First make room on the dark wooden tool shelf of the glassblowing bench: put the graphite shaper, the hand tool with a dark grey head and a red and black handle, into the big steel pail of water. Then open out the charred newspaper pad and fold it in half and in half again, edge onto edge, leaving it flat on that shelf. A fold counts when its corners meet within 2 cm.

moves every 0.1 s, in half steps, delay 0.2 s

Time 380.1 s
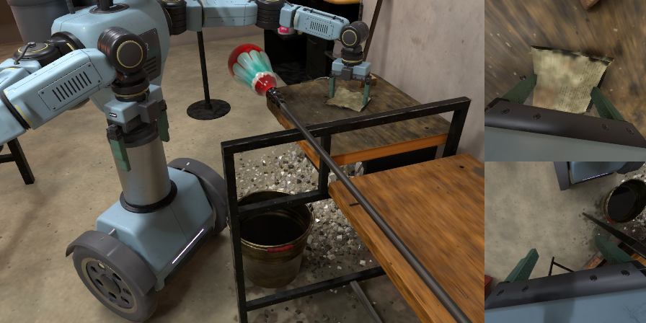C533 R446609426499600500550500587110e385575390 L580650560500600500583500445104e517584600

hold
L502512500502502500490
hold
L500512498500500502490
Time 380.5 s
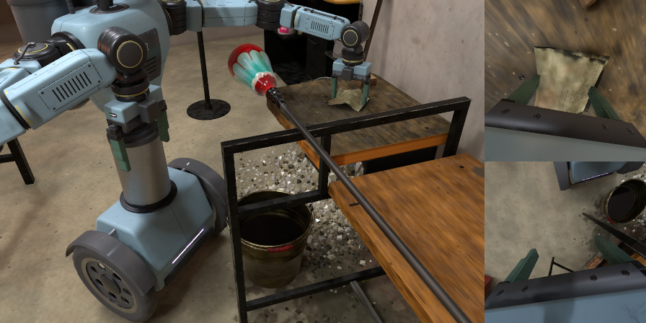C533 R446609426499600500550500587110e385575390 L581650560500600500583500444084e518585599

L500512498
L502510498502500502490
L502502498
L500494500500500500490
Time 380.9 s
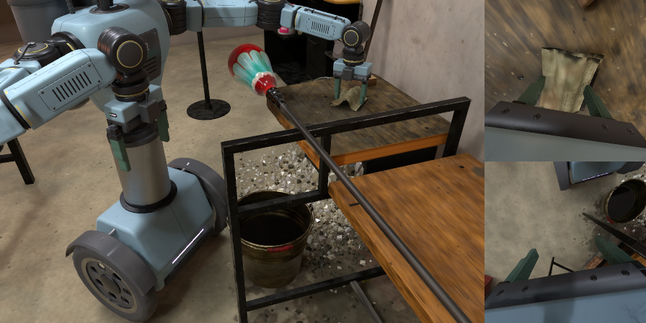C533 R446609426499600500550500587110e385575390 L581650560500600500583500444065e518585598

L502490500500500500500
L502490498500500500490
L503496496500500500490
L502498498500500500490
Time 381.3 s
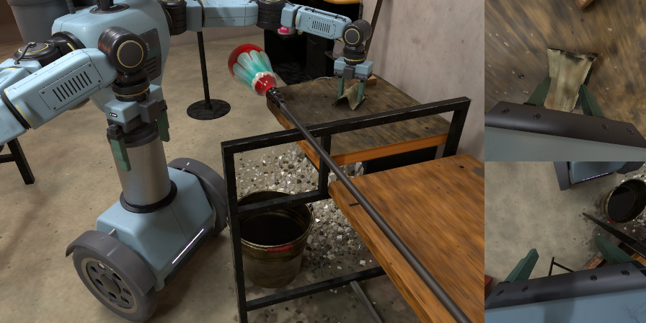C533 R446609426499600500550500587110e385575390 L582649560499600501583501444045e518584598

L502500498500500500490
L502502498500500500490
L502504498500500500490
L502504498500500500490
